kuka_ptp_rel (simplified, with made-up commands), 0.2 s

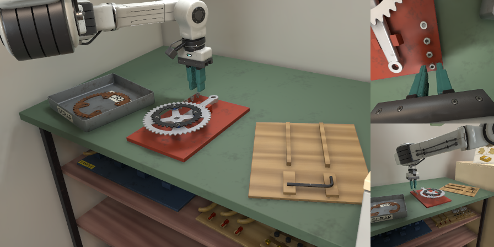R joints -66 76 92 68 -78 -84 -18, 831 269 52, -1 -1 -100, -26 97 0, 20. Torso joints 524. Base. Camera 131 -680 575, 49 72 -48, 80 -60 -9

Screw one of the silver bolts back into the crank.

PTP_REL {A1 0.37, A2 -1.02, A3 0.23, A4 -0.93, A5 0.77, A6 0.78, A7 0.38}
